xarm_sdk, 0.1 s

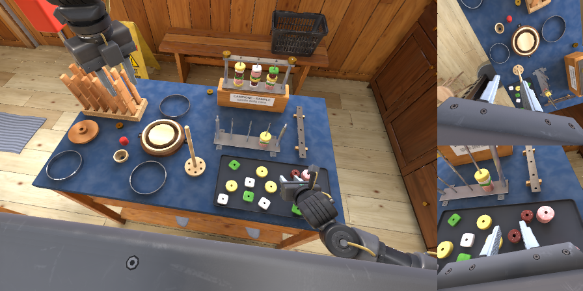R 434 -207 67, 70 10 -71, 13 -99 -1, 40. L 466 280 421, 0 0 -100, 78 -62 0, 44. Base. Head 7 58. Camera 118 8 756, 53 6 -85, 12 -99 0
right.set_servo_cartesian([434.2, -207.0, 66.9, -179.5, -44.8, 7.4])
right.set_gripper_position(310)
left.set_servo_cartesian([465.8, 279.5, 421.3, -180.0, 0.0, 51.5])
left.set_gripper_position(343)
base.move(0.0, 0.0, 0.0)
head.move(7.0, 58.0)

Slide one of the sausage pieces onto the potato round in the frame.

right.set_servo_cartesian([430.0, -210.4, 64.4, -179.6, -44.8, 8.2])
left.set_servo_cartesian([466.7, 280.0, 420.7, -180.0, 0.0, 51.5])
head.move(6.9, 58.0)
